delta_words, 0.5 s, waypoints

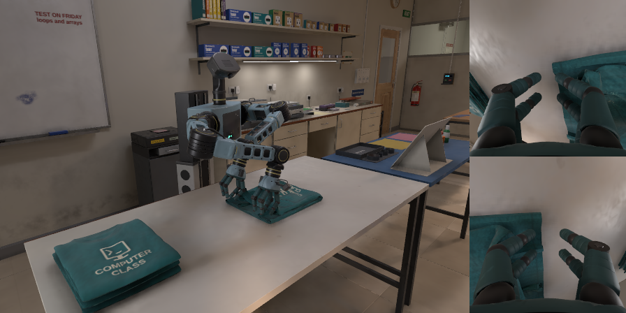R 95 517 1069, -27 93 -23, -71 -36 -61, 35, tips 18 -26 131, 19 26 131, -19 26 131, -19 -26 131. L -38 518 1224, -33 90 -28, 83 42 38, 20, tips 18 18 131, 19 -17 131, -19 -18 131, -19 23 131. Base. Camera 1346, -1 27 96, 100 3 0

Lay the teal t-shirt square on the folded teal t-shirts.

R left 31 down 1 near 23 tipnear 2 tipleft 2 open 1t500499500i500501500m500501500r500499500 L left 26 up 1 near 24 tipnear 5 cw 3 tipleft 3 open 17t500508500i500491500m500491500r500503500 B500500500
